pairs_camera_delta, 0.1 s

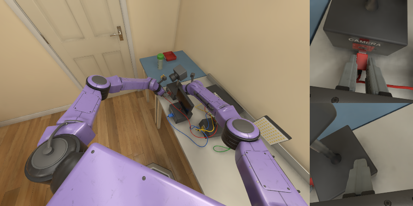R 231 -116 842, -4 -13 99, 100 -5 3, 0. L 90 -78 874, 57 24 78, 43 73 -54, 20. Base. Camera 709, 0 -58 -81

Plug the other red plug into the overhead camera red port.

R: position x=+0 y=+1 z=+2 rotation rx=-0.1 ry=+0.0 rz=+0.0 grip=+1 | L: position x=+5 y=-2 z=+3 rotation rx=-0.1 ry=-0.3 rz=+0.3 grip=-20 | base forward=+0 left=+0 turn_left=+0.0
